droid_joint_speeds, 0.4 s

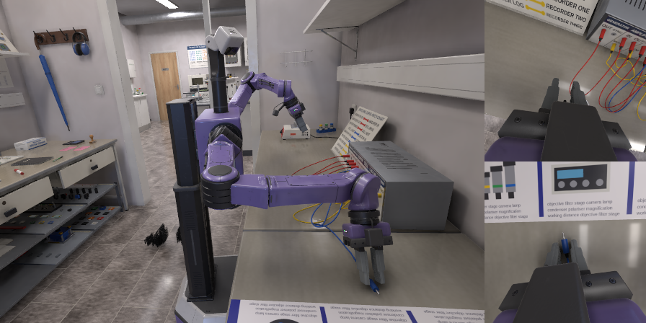R joints 135 98 41 99 -88 -107 126, 409 -636 24, 1 -43 -90, -100 -3 0, 23. L joints 148 45 62 128 -49 -88 101, 428 130 223, 43 1 -90, 0 -100 -1, 26. Torso joints 626. Base. Camera 126 -1136 486, 0 95 -31, 100 -2 -6

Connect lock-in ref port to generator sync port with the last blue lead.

[-0.01, -0.01, -0.02, -0.01, -0.01, 0.04, -0.01, 0.99, 0.00, 0.00, 0.00, 0.00, 0.00, 0.00, 0.00, 0.72, 0.000, 0.000, 0.000, 0.000]
